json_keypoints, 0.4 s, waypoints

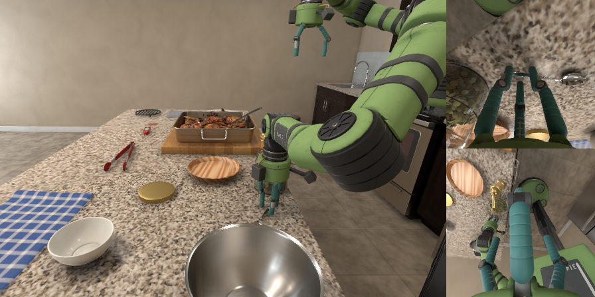R 413 1 404, 0 0 -100, 0 -100 0, 102. L 316 290 15, 0 0 -100, -73 69 0, 32. Camera 17 795 403, 65 -67 -36, -72 -69 1
{"right": {"points": [413.4, 1.2, 523.8, 413.3, 62.1, 403.8, 413.3, -59.8, 403.9]}, "left": {"points": [316.2, 290.2, 135.4, 297.5, 308.0, 15.3, 335.4, 272.1, 15.4]}}

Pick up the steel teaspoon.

{"right": {"points": [413.3, 1.2, 523.9, 413.3, 62.2, 403.8, 413.2, -59.8, 403.9]}, "left": {"points": [316.2, 290.1, 132.5, 297.6, 307.9, 12.5, 335.4, 272.0, 12.6]}}
